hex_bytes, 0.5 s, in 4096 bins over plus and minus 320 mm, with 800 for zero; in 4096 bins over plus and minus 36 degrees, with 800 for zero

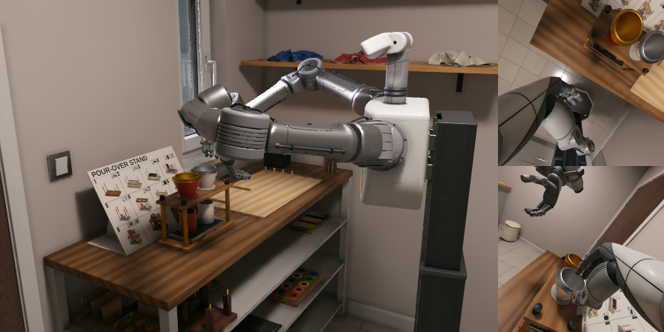R -131 426 1666, -14 94 -32, -52 -35 -78, 34, tips 14 25 134, 26 76 136, 7 76 135, -11 43 71. L -2 369 1386, 69 45 56, 41 -89 22, 83, tips 11 -1 133, 25 -101 136, 6 -100 135, -11 -101 131. Base. Camera 1564, 0 27 96, 100 1 0

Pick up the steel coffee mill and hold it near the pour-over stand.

8007FE7FF800800800AB580080080080080080080080080080080080079D9EA9A02CA8694F132A800800800800800800800800800800800800800800800
